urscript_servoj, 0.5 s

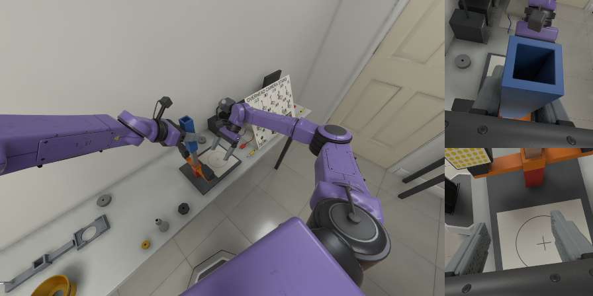R joints 77 59 94 84 96 93 -115, 517 -239 115, -17 60 -78, 96 27 0, 78. L joints 142 0 37 95 -139 27 -98, 523 -130 282, 21 -77 -61, -96 -26 0, 38. Torso joints 736. Base. Camera 119 -37 659, 58 -31 -75, -48 -88 0
servoj([1.3517, 1.0328, 1.6347, 1.4711, 1.6709, 1.6255, -2.0133]) # right
rq_move(44) # right
servoj([2.4809, 0.0019, 0.6383, 1.6634, -2.4266, 0.4740, -1.7136]) # left
rq_move(151) # left
set_torso([0.736])
set_base([0.000, 0.000, 0.0000])

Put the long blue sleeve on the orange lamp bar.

servoj([1.3512, 1.0348, 1.6349, 1.4724, 1.6717, 1.6254, -2.0145]) # right
servoj([2.1759, 0.0786, 0.7194, 1.6644, -2.3641, 0.2435, -1.9145]) # left
rq_move(178) # left
set_base([0.000, 0.000, 0.0003])
